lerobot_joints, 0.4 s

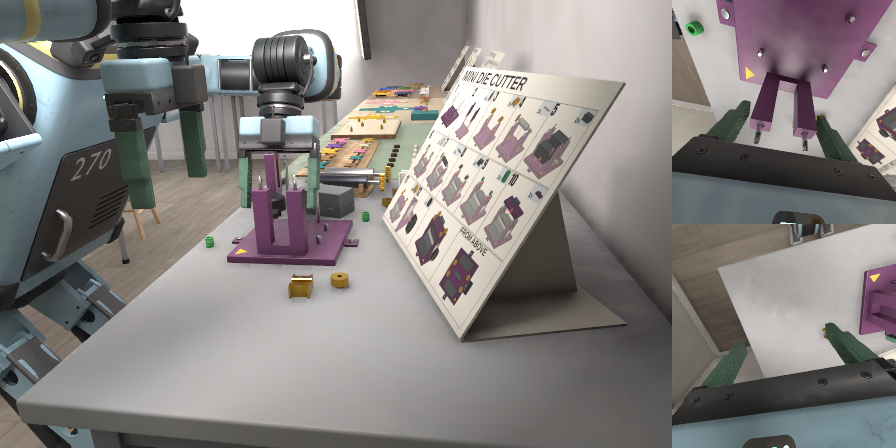R joints 148 66 -94 132 112 -98 66, 368 -279 185, 0 0 -100, 0 100 0, 110. L joints 117 17 -81 111 87 -78 3, 412 -56 96, 0 -35 -94, 100 -1 0, 90. Torso joints 337. Base. Camera 631 -763 311, -18 93 -33, 98 17 -4
{"right_j1.pos": 148.1, "right_j2.pos": 66.3, "right_j3.pos": -93.6, "right_j4.pos": 131.5, "right_j5.pos": 111.6, "right_j6.pos": -98.2, "right_j7.pos": 66.5, "right_grip.pos": 100, "left_j1.pos": 117.3, "left_j2.pos": 17.0, "left_j3.pos": -81.5, "left_j4.pos": 111.2, "left_j5.pos": 87.4, "left_j6.pos": -78.0, "left_j7.pos": 3.1, "left_grip.pos": 82, "t1.pos": 337.2, "forward.pos": 0.0, "left.pos": 0.0, "turn_left.pos": 0.0}

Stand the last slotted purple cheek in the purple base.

{"right_j1.pos": 148.1, "right_j2.pos": 66.4, "right_j3.pos": -93.6, "right_j4.pos": 131.6, "right_j5.pos": 111.6, "right_j6.pos": -98.2, "right_j7.pos": 66.5, "right_grip.pos": 100, "left_j1.pos": 121.4, "left_j2.pos": 16.6, "left_j3.pos": -77.0, "left_j4.pos": 110.3, "left_j5.pos": 92.8, "left_j6.pos": -82.0, "left_j7.pos": 3.4, "left_grip.pos": 82, "t1.pos": 337.2, "forward.pos": -0.1, "left.pos": 0.0, "turn_left.pos": 0.0}
